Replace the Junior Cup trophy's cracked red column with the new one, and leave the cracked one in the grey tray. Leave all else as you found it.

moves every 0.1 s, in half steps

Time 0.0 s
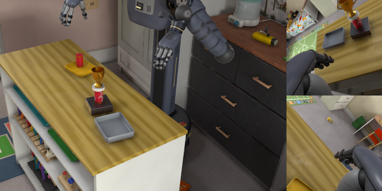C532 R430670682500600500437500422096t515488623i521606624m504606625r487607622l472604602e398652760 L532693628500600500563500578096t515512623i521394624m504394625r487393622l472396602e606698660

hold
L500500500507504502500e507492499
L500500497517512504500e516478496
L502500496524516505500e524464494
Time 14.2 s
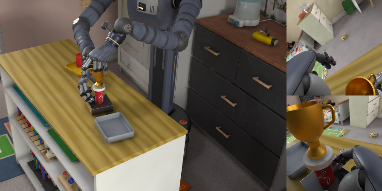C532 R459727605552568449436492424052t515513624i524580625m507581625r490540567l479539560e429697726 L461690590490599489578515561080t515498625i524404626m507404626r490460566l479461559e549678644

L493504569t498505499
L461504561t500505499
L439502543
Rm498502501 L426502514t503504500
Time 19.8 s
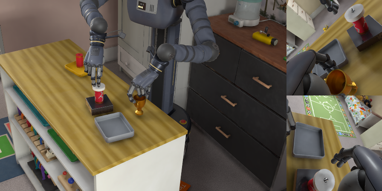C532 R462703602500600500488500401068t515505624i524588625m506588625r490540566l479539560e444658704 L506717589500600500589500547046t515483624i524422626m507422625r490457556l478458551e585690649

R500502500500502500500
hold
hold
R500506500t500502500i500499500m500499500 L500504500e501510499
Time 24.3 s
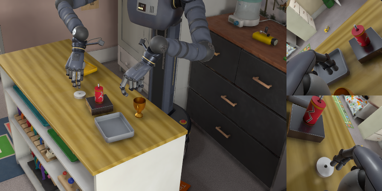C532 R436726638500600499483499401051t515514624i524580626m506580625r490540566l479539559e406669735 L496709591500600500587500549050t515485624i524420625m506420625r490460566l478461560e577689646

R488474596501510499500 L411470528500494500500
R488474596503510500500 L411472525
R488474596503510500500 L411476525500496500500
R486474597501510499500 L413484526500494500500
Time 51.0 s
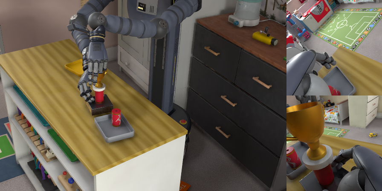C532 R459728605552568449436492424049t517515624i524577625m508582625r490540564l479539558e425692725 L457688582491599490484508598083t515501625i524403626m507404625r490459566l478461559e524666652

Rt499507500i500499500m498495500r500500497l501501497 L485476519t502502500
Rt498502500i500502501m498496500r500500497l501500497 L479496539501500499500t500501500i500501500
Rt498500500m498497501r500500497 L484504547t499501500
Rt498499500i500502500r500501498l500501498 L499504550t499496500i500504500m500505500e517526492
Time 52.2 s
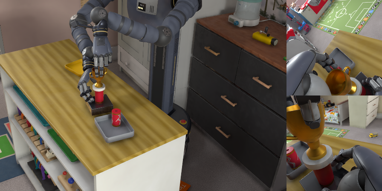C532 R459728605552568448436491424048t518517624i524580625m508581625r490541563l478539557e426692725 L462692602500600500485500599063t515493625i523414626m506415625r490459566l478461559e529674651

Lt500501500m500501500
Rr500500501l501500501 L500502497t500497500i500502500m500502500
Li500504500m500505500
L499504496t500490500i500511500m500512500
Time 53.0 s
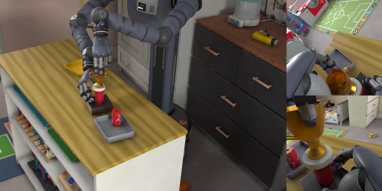C532 R459728605552568448436491424048t518517624i524580625m508581625r490541565l479539558e426692725 L462692602501600500492500600048t515485625i524422626m506422625r490459566l478461559e530675651

L500504497501574501500t501483497i499510498m500511497r500500497l501500497
L500502497501588501500t501479496i499511498m500512497e567522476
L500502497500590500500t501478496i499512498m500513497r500500497l501500497
L499502499500590500500r500500497l501500498
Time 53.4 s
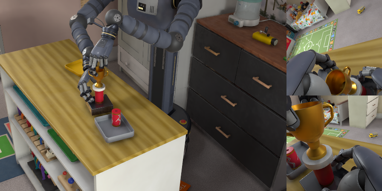C532 R459728605552568448436491424048t518517624i524580625m508581625r490541565l479539558e426692725 L462692602501600499553500585046t516484624i524423625m507424625r490459562l479461556e542679647

L499502499501590501500t500479496l500500498
L501502499501590501500r500500497l500500498
L501502499500590500500
L500502497500590500500r500499497l500499498
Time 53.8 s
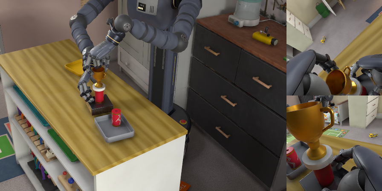C532 R459728605552568448436491424048t518517624i524580625m508581625r490541565l479539558e426692725 L462693602500600499594500534045t516484624i524423625m507424625r490460559l479460554e547678645

L500502497501590499500
L501502499501588499500
L500502500503578500500t499479496r500499498l500499498
L500502500501548501500
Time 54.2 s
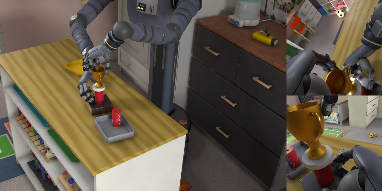C532 R459728605552568448436491424048t518517624i524580625m508581625r490541565l479539558e426692725 L462692602500600500597500477045t517485624i524424625m506424625r490458557l478459551e539668645

L500500500500518500500
hold
hold
L500502500t498485498i499508499m500508498r500499500
R500518500 L501504499t499496500i500502500m500503500
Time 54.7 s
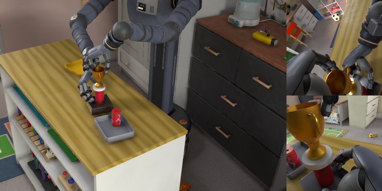C532 R459728605551568448435491424049t518516624i524580625m508580624r490541565l479539558e426692725 L462692602500600499596500474046t517485624i523424625m506424625r490458556l478459551e538666645

R500508497 L500504497t500501500i500499500m500499500r500501500
R500494497t497498500i500501500 Lt500502500i500498500m500498500r500501500
R493486504t498497500i500502500m499502501r500500501 Lt500503500i500497500m500497500
R482476513t499496500i500503500m500503500l500500501 L500500500t500504500i500495500m500495500
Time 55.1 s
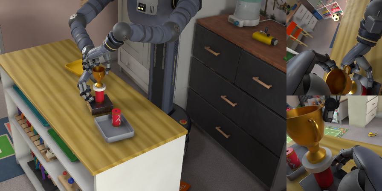C532 R458726605551569449435492424052t515514624i524581625m506581625r490541565l479539558e425691725 L462693601500600500596500473052t517488625i524420625m506421625r491458556l478459551e537666645

R469462528t500488500i500511500m500511500 L500482503t499509500i500489500m500489500r500501504l500501503
R459450538t500489500r500500501 L503460503i500491500
R447448546 L516436499t498505500r500501507l501502506
R444448549 L533424497l500500504
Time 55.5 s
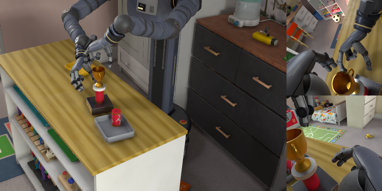C532 R448716614551569449435492424073t515503624i524591625m506591625r490541566l479539559e415686732 L464683601500600500596500473070t516496625i524411625m506411625r491460562l479461556e538662645

R446454547i500501500m500501500 L557430494r499500504l500500502
R452458542 L572446493l500500502
R463470534 L565464494r500500502
R476480522 L543476496
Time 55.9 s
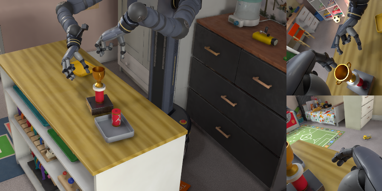C532 R439708622551569449435492424075t515502624i524592625m506592625r490541566l479539559e406681742 L477672600500600499596500473070t515496625i524411625m506411625r490460565l478461558e546660642

R487490509 L520488498l501500501
hold
Ll500500501
R500502500
hold
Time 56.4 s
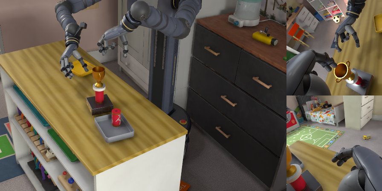C532 R438707623552569450436493424075t515502624i524592625m506592625r490541566l479539559e405680743 L479671600500600500596500473070t515496625i524411625m506411625r490460566l478461559e548660641

hold
L500500503
L501498504
hold
hold
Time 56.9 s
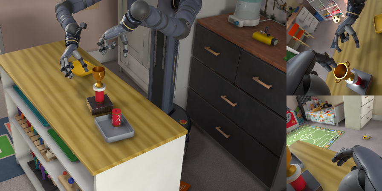C532 R438707623552569450436493424075t515502624i524592625m506592625r490541566l479539559e405680743 L479671600500600500596500473070t515496625i524411625m506411625r490460566l478461559e548660641

hold
hold
hold
hold
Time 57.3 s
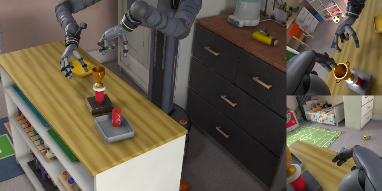C532 R438707623552569450436493424075t515502624i524592625m506592625r490541566l479539559e405680743 L479671600500600500596500473070t515496625i524411625m506411625r490460566l478461559e548660641

hold
hold
hold
hold
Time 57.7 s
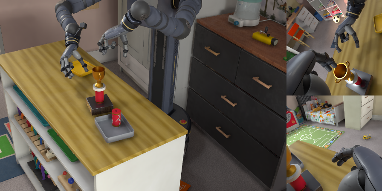C532 R438707623552569450436493424075t515502624i524592625m506592625r490541566l479539559e405680743 L479671600500600500596500473070t515496625i524411625m506411625r490460566l478461559e548660641

done
